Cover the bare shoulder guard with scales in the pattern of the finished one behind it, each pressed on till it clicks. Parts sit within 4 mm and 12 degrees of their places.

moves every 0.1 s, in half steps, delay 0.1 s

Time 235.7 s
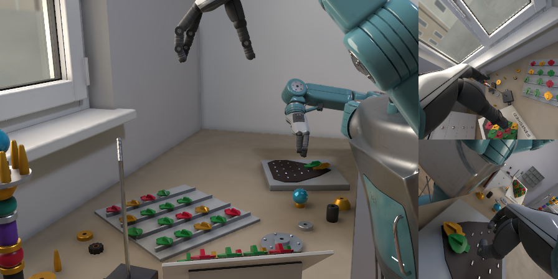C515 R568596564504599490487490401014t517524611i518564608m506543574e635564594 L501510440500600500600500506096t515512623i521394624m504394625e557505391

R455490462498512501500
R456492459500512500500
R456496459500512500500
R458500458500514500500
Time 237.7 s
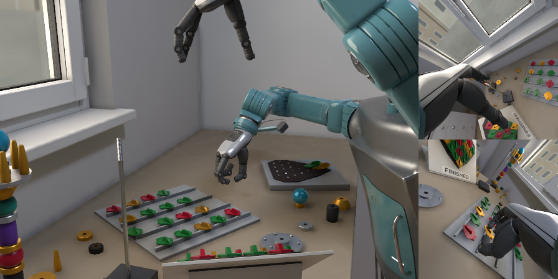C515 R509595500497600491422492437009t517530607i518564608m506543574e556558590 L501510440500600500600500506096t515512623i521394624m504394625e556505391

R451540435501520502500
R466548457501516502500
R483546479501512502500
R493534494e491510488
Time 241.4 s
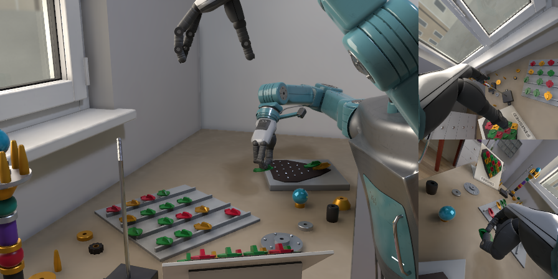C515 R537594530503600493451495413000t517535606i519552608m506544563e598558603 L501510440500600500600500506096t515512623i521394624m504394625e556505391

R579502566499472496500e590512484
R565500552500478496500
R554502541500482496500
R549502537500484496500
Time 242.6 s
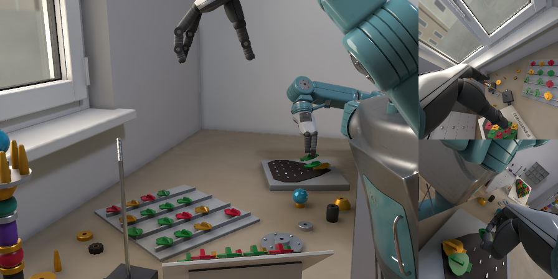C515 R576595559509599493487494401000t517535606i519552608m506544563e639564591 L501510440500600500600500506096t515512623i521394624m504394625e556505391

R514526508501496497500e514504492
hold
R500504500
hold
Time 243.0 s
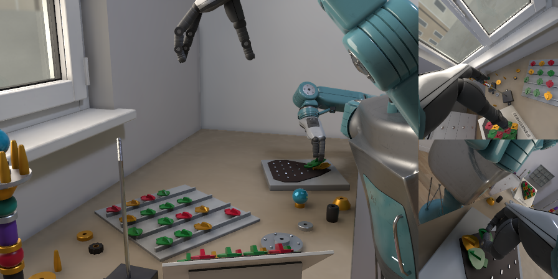C515 R581600562510599493491494401000t517535606i519552608m506544563e644566588 L501510440500600500600500506096t515512623i521394624m504394625e556505391

hold
R498506501
R496512500
R496516500
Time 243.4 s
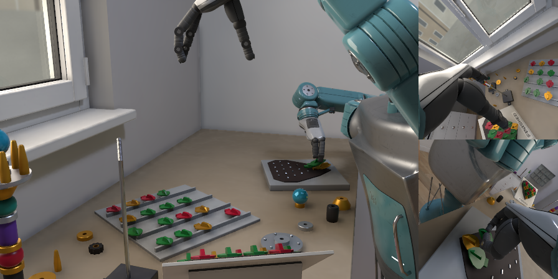C515 R581601562510599494491495401000t517535606i519552608m506544563e643566588 L501510440500600500600500506096t515512623i521394624m504394625e556505391

R498516501
R500512500
R500510500
R500508500
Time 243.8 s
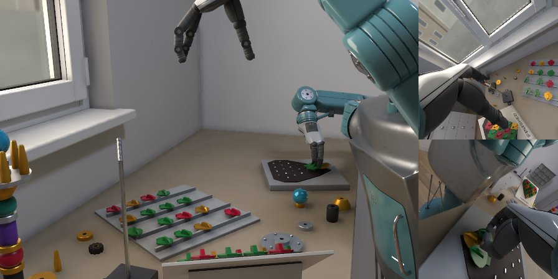C515 R580604562510599494491495401000t517535606i519552608m506544563e643566588 L501510440500600500600500506096t515512623i521394624m504394625e556505391

R500508500
hold
hold
hold
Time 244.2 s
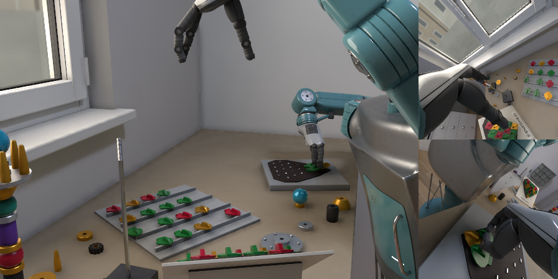C515 R580605562510599494491495401000t517535606i519552608m506544563e643566588 L501510440500600500600500506096t515512623i521394624m504394625e556505391

R500502500t500503498i500497498
Rt500500499i500499500
Rt500499500i500501500
Rt500498500i500502500
R501500502t500497500i500503500
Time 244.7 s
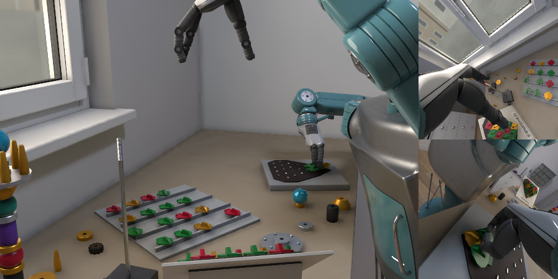C515 R580605562510599494491495401000t517535606i519552608m506544563e644566588 L501510440500600500600500506096t515512623i521394624m504394625e556505391

R499498503t500496500i500503500
R490496502499500503500t500491503i499509500m500499504
R479496502496500506500t500491502m500499507
R469500493494500507500t500492501m500499507
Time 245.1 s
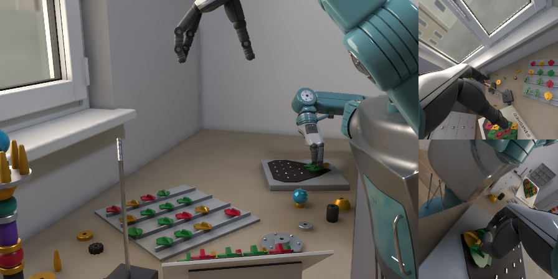C515 R580605562510599494491495401003t518532606i519557608m506544564e643566589 L501510440500600500600500506096t515512623i521394624m504394625e556505391

R466502485493500505500t500498499m500500506
R475504484496500506500t500502499m500501504e478510510
R487506488496500506500t500504500
R497512493t500505499m500500502
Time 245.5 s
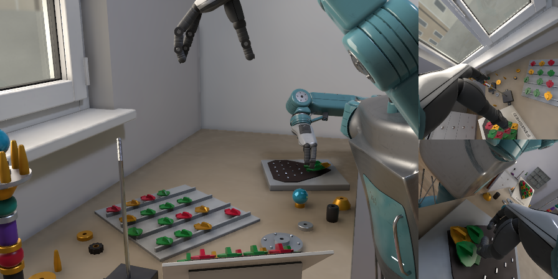C515 R573605559506599490491491401012t518526606i518563608m506543572e639567591 L501510440500600500600500506096t515512623i521394624m504394625e556505391

R501520497t500504500
R500524500
R500524500
R500528500
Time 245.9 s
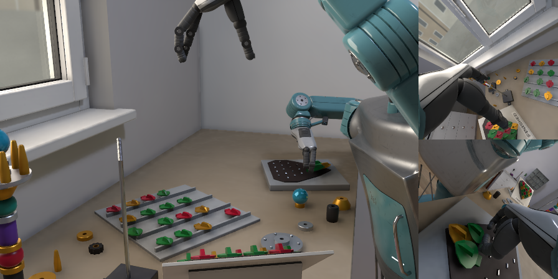C515 R573608559504599489491489401006t518531604i518563608m506543574e639568591 L501510440500600500600500506096t515512623i521394624m504394625e556505391

R499530498t500500504
hold
Rt500499506
Rt500498507
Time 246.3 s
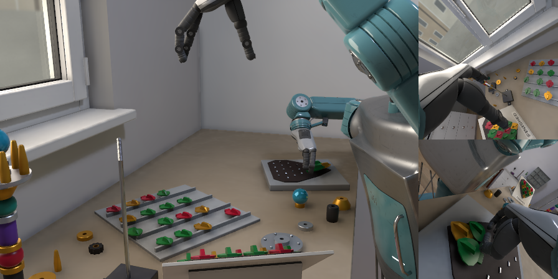C515 R573609559504599491491491401004t518534601i518563608m506543574e639567591 L501510440500600500600500506096t515512623i521394624m504394625e556505391

Rt500497508
Rt499496509
R500512494t499493509i499501499
R500486494t499492510
R493460492497502499500t499491509e491500505
R479434489498506501500i500501500e480498514
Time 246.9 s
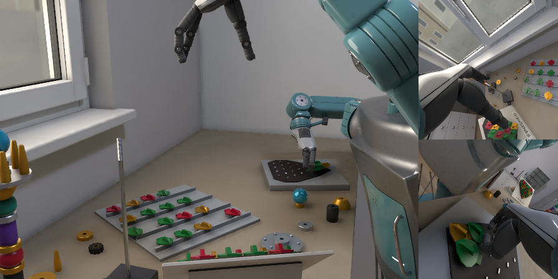C515 R573607559504599490491490401007t518531607i518563608m506543574e639567591 L501511440500600500600500506096t515512623i521394624m504394625e556505391

R455432479498512501500t500501497e454490526
R427452466498516501500t500504495e428484536
R406476457500522500500
R399490455500524500500
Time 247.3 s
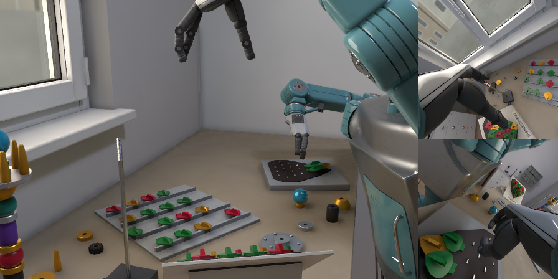C515 R564595554503599489484490402011t517528609i518564608m506543574e630565596 L501510440500600500600500506096t515512623i521394624m504394625e557505391

R398498453500526500500
R397500454499528503500
R397500454499530503500
R398500453501532502500
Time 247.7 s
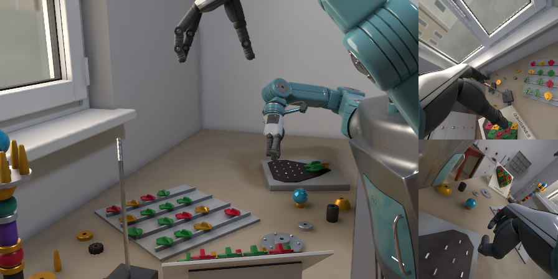C515 R545594546502599489469491405009t517530607i518564608m506543574e611561602 L501510440500600500600500506096t515512623i521394624m504394625e557505391

R398500453501532502500
R397500454501532502500
R397500454501532502500
R396500452501532502500
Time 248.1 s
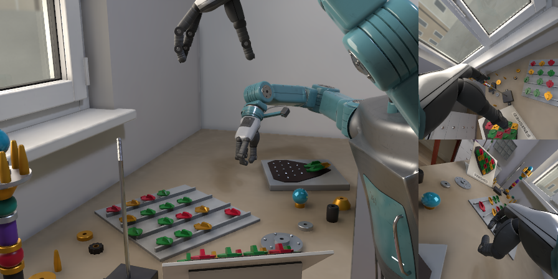C515 R522594535499599490447491416009t517530607i518564608m506543574e590559603 L501510440500600500600500506096t515512623i521394624m504394625e556505391

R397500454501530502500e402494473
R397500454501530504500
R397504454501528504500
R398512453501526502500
